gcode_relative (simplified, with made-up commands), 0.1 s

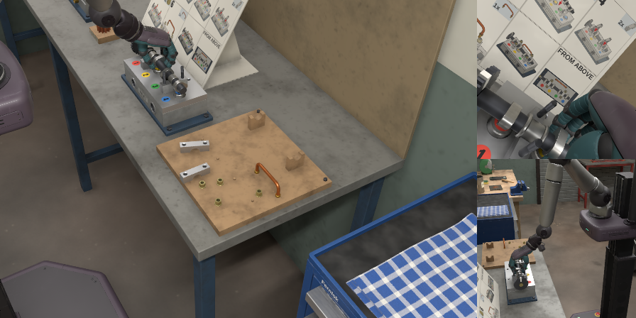R 528 145 85, 9 -1 -100, 100 -1 9, 20, tips 15 29 124, 21 67 125, 4 62 126, -13 63 122, -28 60 109. Base. Camera -12 -1066 971, 41 60 -69, 84 -53 3

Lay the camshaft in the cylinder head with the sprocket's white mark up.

G91 G1 X0.0 Y0.0 Z0.0 A0.0 B0.0 C0.0 S5.3
